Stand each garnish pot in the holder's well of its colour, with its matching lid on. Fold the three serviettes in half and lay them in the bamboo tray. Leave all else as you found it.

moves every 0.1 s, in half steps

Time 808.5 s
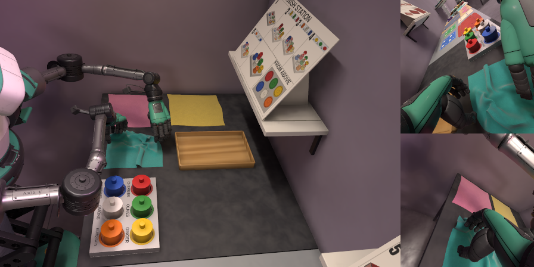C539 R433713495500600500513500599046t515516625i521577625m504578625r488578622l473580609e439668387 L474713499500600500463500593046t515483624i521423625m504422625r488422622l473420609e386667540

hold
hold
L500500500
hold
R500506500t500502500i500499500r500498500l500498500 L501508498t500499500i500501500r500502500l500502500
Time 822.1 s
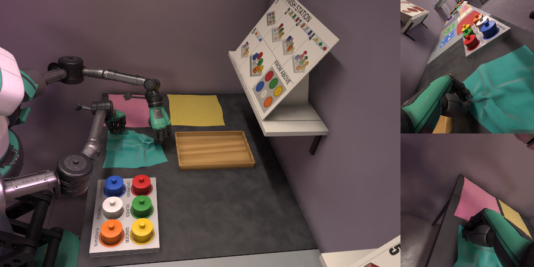C539 R428724514500600500513500599000t516549624i521557625m505545625r488547621l472549609e428673406 L475719498500600500463500593000t516455622i521442626m504445624r488449622l472447609e387670539

hold
hold
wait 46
R498506503509500505500
R499506506517500510500
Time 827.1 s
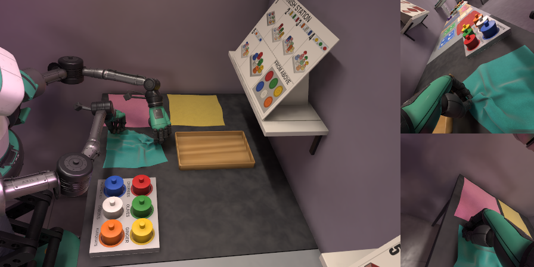C539 R428724515499600502513498599000t516549624i521557625m505545625r488547621l472549609e428674405 L475719498500600500463500593000t516455622i521442626m504445624r488449622l472447609e387670539

R499506509520500513500
R499506513519500511500
R497506517515500509500
R497504517511500509500e497508501
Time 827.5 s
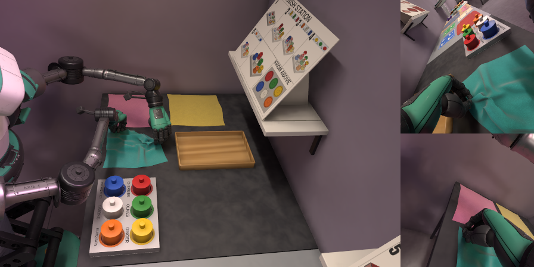C539 R428724517491598515513486598000t516550624i521558626m505541622r488546621l472549609e429678402 L475719498500600500463500593000t516455622i521442626m504445624r488449622l472447609e387670539

R497504512
hold
hold
hold
R498498499
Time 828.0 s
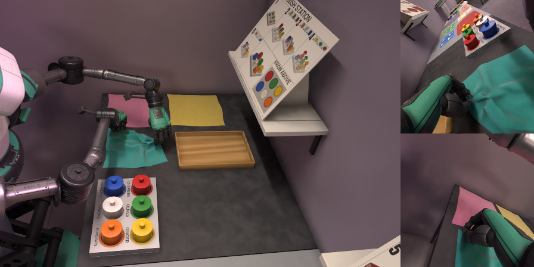C539 R427724519489598517513484598000t516551623i521559626m505540621r488544620l472549609e429678403 L475719498500600500463500593000t516455622i521442626m504445624r488449622l472447609e387670539

R498490499
R499482497
R502476492t501517492
R505476480t500509495i499490496m500505501r500503500l500503500e519480477
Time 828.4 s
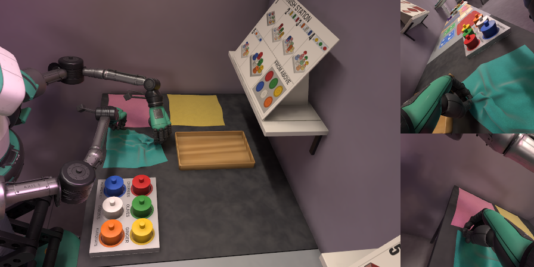C539 R427721518489598517513484598000t516551623i521559626m505540622r488547621l472549609e430677402 L475719498500600500463501593000t516455622i521442626m504445624r488449622l472447609e387670539

R506476466t499500499i500491498m499508503r500504500e530472467
R510482457t499486501i500498499m499512502r500511501l500509500e531478458
R509488454t499489502i500495500m499511504r500506500l500505500
R510494457t499486501i499502499m500514503r500509500l500508500
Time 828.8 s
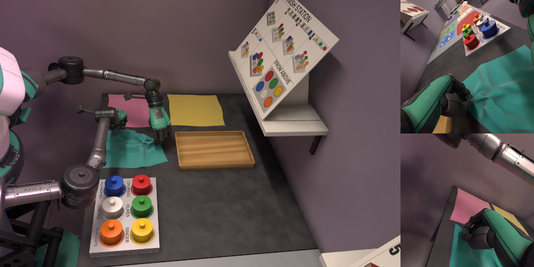C539 R429717510489598518514484598000t516543624i521557626m504549623r488555622l472556609e435673394 L475719498500600500463501593000t516455622i521442626m504445624r488449622l472447609e387670539

R509498463497500498500t499494501i500499500m500507503r500501500l500503500
R508500465495500497500t499492500i500506500m500509501r500506500l500507500
R506500466491500495500t500498500i500502500m500503500r500502500l501503500
R505500468490500494500t500493500i500507500m500507500r500507500l501507500
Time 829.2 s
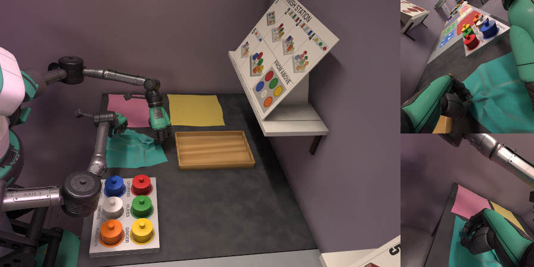C539 R431717503492599515514487598010t515534624i521560626m504560625r488560622l472562609e438671387 L475719498500600500463501593000t516455622i521442626m504445624r488449622l472447609e387670539

R504500470486500492500t500498500i500501500m500501500r500501500l500501500
R504502470484500492500t500493500i500506500m500506500r500506500l500506500
R505504473485500491500t500498500i500501500m500502500r500501500l500502500
R503504480486500492500t500493500i500507500m500507500r500507500l500507500
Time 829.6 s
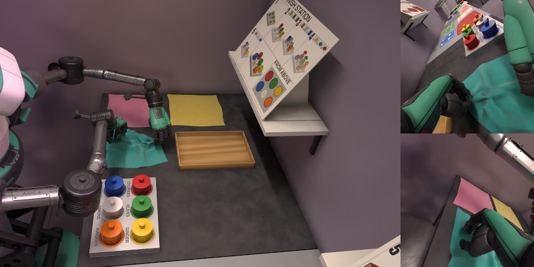C539 R432718496497600505513496599020t515529624i521565626m504565625r488565622l472567609e440668385 L475719498500600500463500593000t516455622i521442626m504445624r488449622l472447609e387670539

R501502487490500494500t500490500i500510500m500511500r500511500l500510500
R500500493t500486500i500514500m500514500r500512500l500513500
Rr500510500l500510500
hold
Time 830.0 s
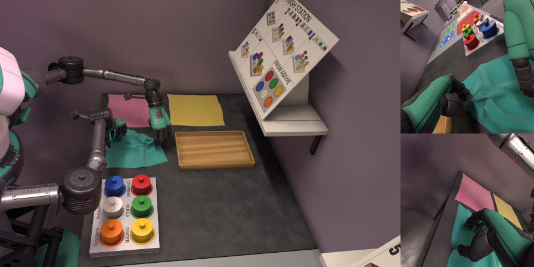C539 R433718494500600500513500599046t515516624i521578626m504578625r488577622l472580610e440666386 L475719498500600500463500593000t516455622i521442626m504445624r488449622l472447609e387670539

hold
R499502497503500499500
R501506494505500499500t500494500i500506500m500506500r500506500l500506500
R501510491t500493500i500507500m500507500r500507500
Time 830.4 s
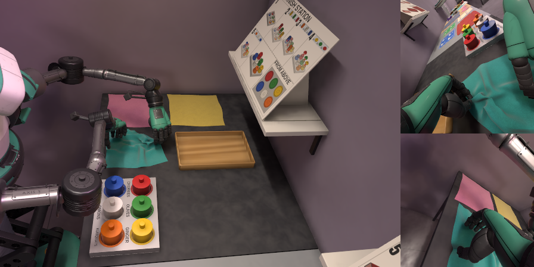C539 R433719494501600502513498599052t515513624i521580626m504581625r488581622l472583610e440667384 L475719498500600500463501593000t516455622i521442626m504445624r488449622l472447609e387670539

R501512491r500506500
R500514496l500502500
R499514497
R500514500
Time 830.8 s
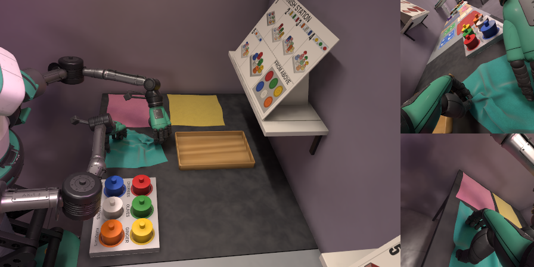C539 R433721492501600503513497599063t515508624i521586626m504586625r487587622l472589609e440668383 L475719498500600500463500593000t516455622i521442626m504445624r488449622l472447609e387670539

R500514500
R500514500l501500500
R498512499
hold
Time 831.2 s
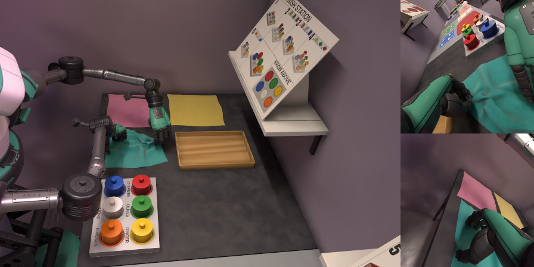C539 R433724492501600503513497599063t515507624i521586626m504586625r487587622l473589609e440669383 L475719498500600500463500593000t516455622i521442626m504445624r488449622l472447609e387670539

hold
hold
Rt501503500i500498500m500497500r500497500l500499500
Rt501509500i500493500m500492500r500492500l500494500
Rt501512500i500489500m500488500r500488500l500490500
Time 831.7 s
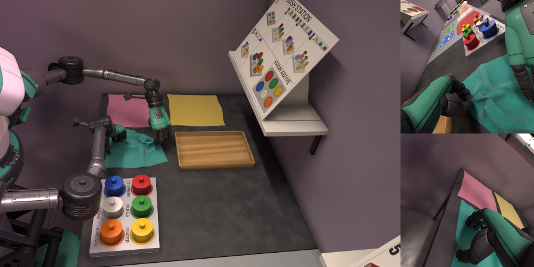C539 R433724492501600502513498599060t514508624i521583626m504583625r487583622l473586610e440669384 L475719498500600500463500593000t516455622i521442626m504445624r488449622l472447609e387670539

Rt501513501i500489500m500488500r500488500l500490500
Rt501500500i500488500m500488500r500488500l500490500
Rt501507499i500498499m500500499r500495500
Rt502516498i499495499m500500499r500498500l500495500
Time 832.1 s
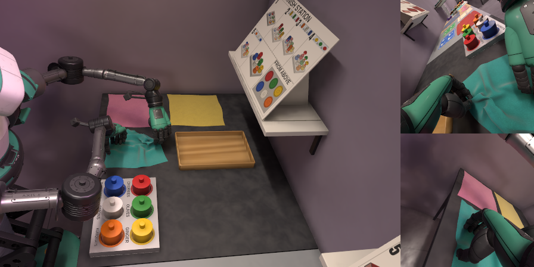C539 R433724492501600502513498599046t514509624i521570626m504570625r487569622l473573610e440669384 L475719498500600500463500593000t516455622i521442626m504445624r488449622l472447609e387670539

Rt502527496i499492497m500497498r500498500l500496500
R502506501t502528496i500490498
Rt502523496i500492498m500494499r500496500l500496500
Rt502514497i500494499m500494500r500495500l500495500
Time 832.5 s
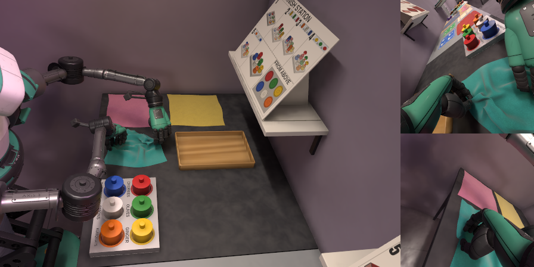C539 R433724492501600502513498599016t516533621i521562623m504567623r487567622l473569610e440669383 L475719498500600500463500593000t516455622i521442626m504445624r488449622l472447609e387670539

Rt501509498i500494499m500494500r500494500l500494500
Ri500495500m500494500r500494500l500494500
Rt500502500m500494499r500495500l500495500
Rt499497502i500499501m500496500r500496500l500496500
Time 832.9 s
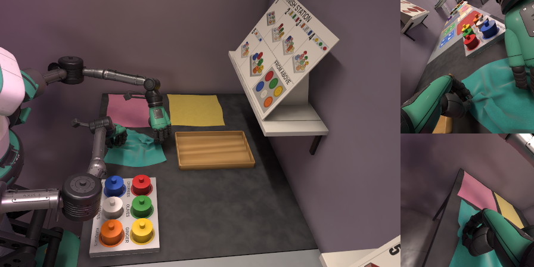C539 R433724492501600503513497599002t517542619i521555623m504562624r487560622l472562610e440669383 L475719498500600500463500593000t516455622i521442626m504445624r488449622l472447609e387670539

Rt499494503i500501502r500496500l500496500
Rt499493503r500496500l500496499
Rt499493502m500498501
Rt499494502m500498501r500497500l500497500
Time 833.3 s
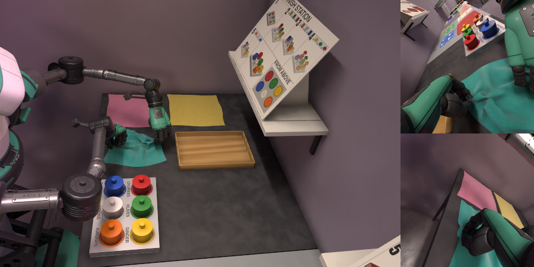C539 R433724492501600503513497599004t516538622i521555624m504559624r487555622l472557609e440669383 L475719498500600500463500593000t516455622i521442626m504445624r488449622l472447609e387670539

Ri500502501r500500499l500500501
R501506498t499495502m500500501r500499500
R499508497t499500502i500498501m500496501r500495500l500494500
Rr500495500
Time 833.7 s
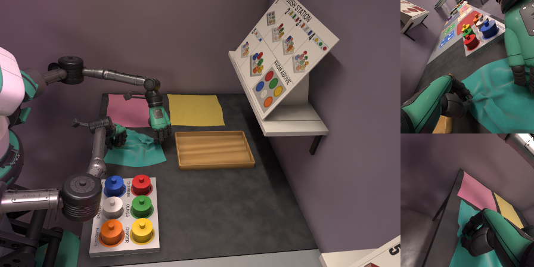C539 R433724492501600503513497599006t516536623i521556625m504558625r487553622l472556610e440669383 L475719498500600500463500593000t516455622i521442626m504445624r488449622l472447609e387670539

Rt499501501i500496500m500498500r500494500l500493499
R501510498t500503501i500495500m500500499
Rt500504500i500495499
Ri500494499
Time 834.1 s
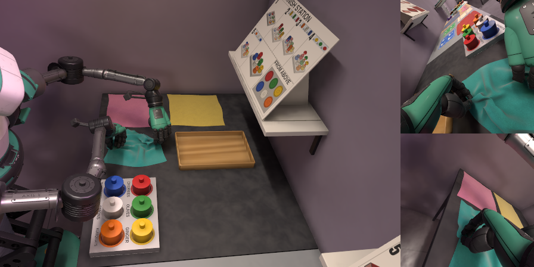C539 R433724492501600503513497599002t516538625i521553626m504558625r487548622l472549609e440669383 L474719498500600500463500593000t516455622i521442626m504445624r488449622l472447609e387670539

Ri500496499m500499500l501501500
Rt500510496i500493497m500496499
Rt501519493i499489495m500494498
Rt502522491i499487495m500494498
